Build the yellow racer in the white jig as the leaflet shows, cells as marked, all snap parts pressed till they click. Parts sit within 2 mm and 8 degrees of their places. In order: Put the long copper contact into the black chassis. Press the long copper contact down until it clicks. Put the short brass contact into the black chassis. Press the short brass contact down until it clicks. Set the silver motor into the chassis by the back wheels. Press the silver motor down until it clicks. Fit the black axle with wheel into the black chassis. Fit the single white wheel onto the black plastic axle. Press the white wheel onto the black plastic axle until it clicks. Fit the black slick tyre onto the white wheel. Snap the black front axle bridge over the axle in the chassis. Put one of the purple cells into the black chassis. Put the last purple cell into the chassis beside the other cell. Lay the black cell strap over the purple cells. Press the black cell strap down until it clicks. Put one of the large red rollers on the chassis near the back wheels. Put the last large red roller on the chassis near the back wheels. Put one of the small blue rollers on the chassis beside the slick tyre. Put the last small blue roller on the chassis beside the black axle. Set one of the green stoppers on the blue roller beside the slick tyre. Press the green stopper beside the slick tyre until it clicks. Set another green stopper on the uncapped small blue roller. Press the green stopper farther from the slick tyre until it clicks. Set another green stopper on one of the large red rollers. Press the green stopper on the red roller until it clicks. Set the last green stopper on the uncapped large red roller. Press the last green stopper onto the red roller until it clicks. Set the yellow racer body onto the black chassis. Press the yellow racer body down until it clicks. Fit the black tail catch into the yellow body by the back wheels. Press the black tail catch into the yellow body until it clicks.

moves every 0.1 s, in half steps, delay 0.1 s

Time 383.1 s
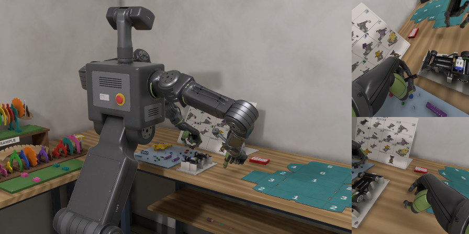C513 R555652676472585544567484573017t515524624i515570625m507544574r490540566l479539560e550574574 L516651726503599487403500474001t517465606i519444608m507455563r490458556l478459551e450544752

L522488457500448500500e529542482
L522490457500448500500e530554480
L521494458500450500500e533562476
L520496460502456499500e527568474
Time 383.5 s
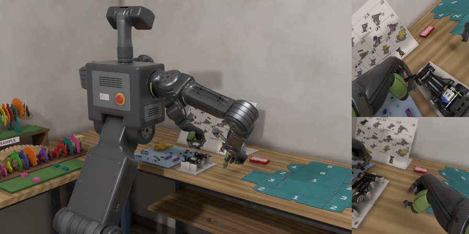C513 R555652676473586544567484573017t515524624i515570625m507544574r490540566l479539560e550574574 L521648716508599490421500439001t517465606i519444608m507455563r490458556l478459551e456553749

L517500468502462499500e521568475
L509510479500474500500e512562480
L505516488500486500500e506546486
L502510495502494499500e503532489
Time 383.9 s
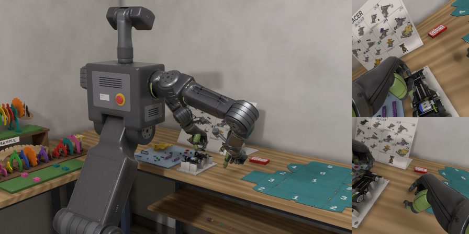C513 R555652676472585544567484573017t515524624i515570625m507544574r490540566l479539560e550574574 L526649709510599493441500419001t517465606i519444608m507455563r490458556l478459551e461567744

Le500518496
Le493514504
hold
hold
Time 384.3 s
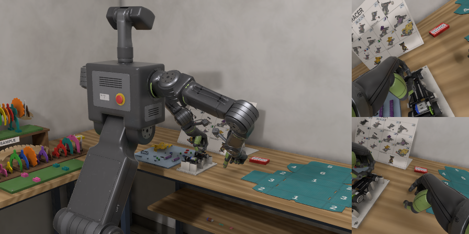C513 R555652676473586544567484573017t515524624i515570625m507544574r490540566l479539560e550574574 L526650708510599494443501418001t517465606i519444608m507455563r490458556l478459551e460572743

L497498499
L499498498497496499500e497512499
L503496496494490497500e496520497
L503496496493490495500e491526500
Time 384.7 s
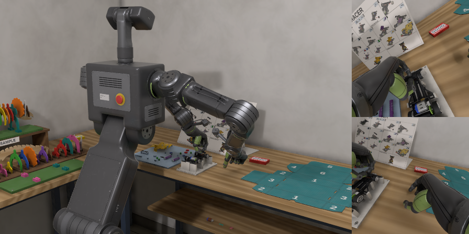C513 R555652676472585544567484573017t515524624i515570625m507544574r490540566l479539560e550574574 L527650708511599493444500417001t517465606i519444608m507455563r490458556l478459551e460573743

L501500497490494489500e478536509
L497504499490498485500e469540514
L496504500e477534508
L496504500e487524500
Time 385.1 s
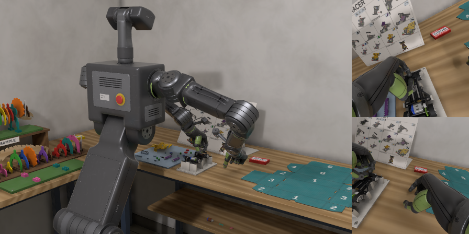C513 R555652676472585544567484573017t515524624i515570625m507544574r490540566l479539560e550574574 L528651707518597487448498415001t517465606i519444608m507455563r490458556l478459551e455580745

L496502502e491518500
L495500503501500502500e495514498
L494500501508500511500e504518486
L496502500514500518500t501496499l500500501e516520474
